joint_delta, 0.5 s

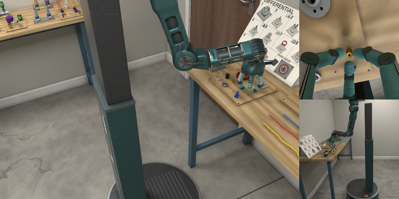R joints 18 9 90 36 -81 116, 464 -59 37, 0 0 -100, -69 -72 0, 18, tips 0 -18 153, 14 8 152, -15 8 152. Torso joints 825. Base. Camera -255 -895 830, 23 75 -63, 94 -35 -6

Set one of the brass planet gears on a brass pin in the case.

R501500473505520484501t500501500i501501501m499500501 B500500500
